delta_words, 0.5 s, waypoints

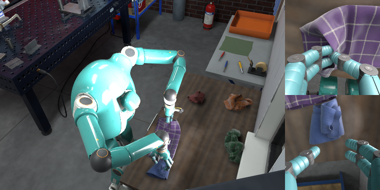R 47 1166 666, 1 100 -1, 87 -1 -50, 44, tips 0 -31 146, 12 30 147, -12 30 147. L 116 1227 1005, 0 100 0, -31 0 -95, 0, tips 0 4 142, 12 -6 144, -12 -6 144. Base. Camera 2078, -3 70 71, 100 4 0

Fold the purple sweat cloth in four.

R right 0t500500500i500500500m500500500 L left 1 up 6 near 4 tipaway 0t500485492i500513494m500513494 B500500500
